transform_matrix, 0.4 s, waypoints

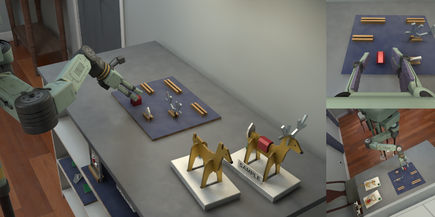R 640 -195 895, 68 -20 -70, -27 -96 0, 56. Base. Camera -220 -1204 1677, 60 59 -55, 70 -71 1
matrix: 0.678 -0.272 0.682 0.640 -0.189 -0.962 -0.196 -0.195 0.710 0.003 -0.704 0.895; gripper: 0.056
base: 0.000 0.000 0.000

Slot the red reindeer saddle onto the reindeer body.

matrix: 0.683 -0.272 0.678 0.652 -0.186 -0.962 -0.199 -0.200 0.706 0.010 -0.708 0.860; gripper: 0.044
